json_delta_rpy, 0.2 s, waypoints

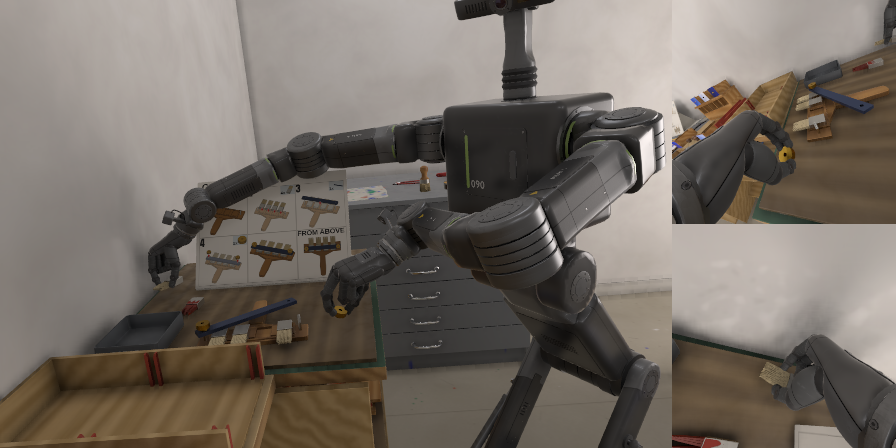R 620 -596 55, 16 14 -98, 65 -76 0, 12, tips 15 28 124, 15 66 125, 7 44 67, -10 40 59, -21 39 54. L 393 -104 78, 28 -25 -93, -94 12 -31, 17, tips 15 -30 124, 24 -60 125, 6 -64 126, -10 -43 56, -22 -42 51. Base. Camera 822 660 473, -48 -84 -25, -85 52 -10

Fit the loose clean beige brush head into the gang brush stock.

{"right": {"position": {"x": -8.1, "y": 35.9, "z": 19.3}, "rotation": {"roll": 0.5, "pitch": 0.7, "yaw": 1.8}, "grip": 0.00, "thumb": {"thumb_x": 1.0, "thumb_y": 12.8, "thumb_z": -3.6}, "index": {"index_x": 1.8, "index_y": -12.2, "index_z": -3.4}, "middle": {"middle_x": 0.0, "middle_y": 0.0, "middle_z": -2.0}, "ring": {"ring_x": -0.1, "ring_y": 0.6, "ring_z": -1.2}, "little": {"little_x": 0.4, "little_y": 0.4, "little_z": -0.7}}, "left": {"position": {"x": -0.1, "y": 0.2, "z": 0.3}, "grip": 0.02, "thumb": {"thumb_x": 0.9, "thumb_y": -17.8, "thumb_z": -5.5}, "index": {"index_x": -0.4, "index_y": 5.6, "index_z": -1.8}, "middle": {"middle_x": -0.4, "middle_y": 10.3, "middle_z": -4.2}, "ring": {"ring_x": -0.2, "ring_y": -0.3, "ring_z": -0.2}, "little": {"little_x": 0.4, "little_y": 0.0, "little_z": 0.0}}}
